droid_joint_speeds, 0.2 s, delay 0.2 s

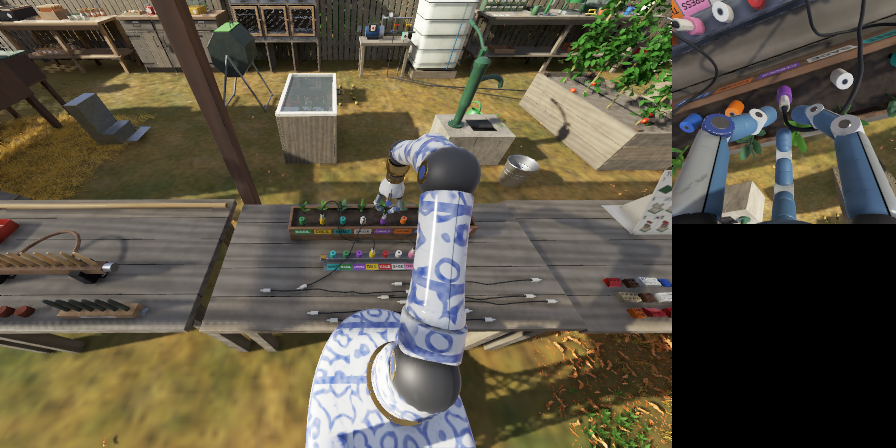R joints 11 46 8 78 -7 56 -43, 616 -51 179, 1 0 -100, 74 67 1, 19, tips 0 -17 146, 15 9 147, -15 8 146. Torso joints 587. Base. Head 0 51. Camera 16 151 826, 63 0 -78, 0 -100 0

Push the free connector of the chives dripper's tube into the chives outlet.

[-0.16, -0.13, -0.08, 0.05, 0.30, 0.44, 0.79, 0.88, 0.000, 0.000, 0.000, -0.002, -0.005, 0.001, 0.000, 0.000, 0.000, 0.000, 0.000, 0.000, 0.00, 0.00, 0.00]
